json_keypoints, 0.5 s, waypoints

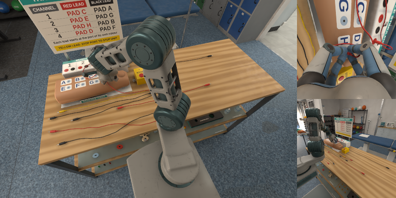R 607 184 938, 53 0 -85, 60 -71 37, 6, tips 0 -9 155, 16 0 156, 0 16 157, -9 0 154. Base. Head -18 56. Camera 7 141 1526, 53 -17 -83, -31 -95 0
{"arm": {"points": [544.0, 184.5, 1040.3, 599.3, 193.7, 933.3, 614.9, 175.2, 943.0], "thumb": [0.0, -8.7, 154.5], "index": [15.9, 0.0, 156.4], "middle": [0.0, 16.4, 156.7], "ring": [-9.0, 0.0, 154.1]}, "base": [0.0, 0.0, 0.000], "head": [-0.316, 0.975]}

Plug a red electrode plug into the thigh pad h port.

{"arm": {"points": [545.8, 183.9, 1040.1, 592.9, 203.1, 928.1, 625.3, 164.6, 948.3], "thumb": [0.0, -27.6, 157.5], "index": [27.1, 0.0, 158.0], "middle": [0.0, 27.3, 157.4], "ring": [-28.2, 0.0, 158.2]}, "head": [-0.314, 0.974]}
